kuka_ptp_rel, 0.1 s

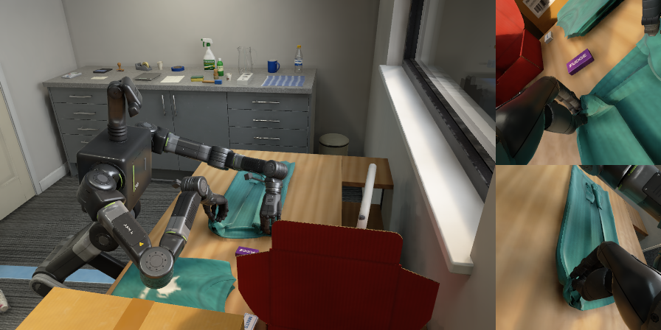R joints 65 37 -61 129 -118 77 -162, 376 -27 52, 0 0 -100, 44 90 0, 0, tips 12 40 123, 21 50 126, 3 49 126, -12 47 122, -28 49 109. L joints 78 6 -58 54 87 -80 -58, 577 -42 21, -1 0 -100, 14 99 0, 2, tips 15 -36 125, 21 -54 126, 6 -53 126, -13 -49 122, -28 -49 109. Torso joints 191. Base. Camera 661 -1213 879, -11 89 -45, 99 10 -4

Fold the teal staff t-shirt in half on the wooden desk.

R: PTP_REL {A1 0.67, A2 -0.52, A3 0.19, A4 -0.11, A5 0.44, A6 0.56, A7 0.41}
L: PTP_REL {A1 0.39, A2 0.13, A3 0.24, A4 0.23, A5 0.10, A6 -0.48, A7 0.31}
L: GRIP(0.0)
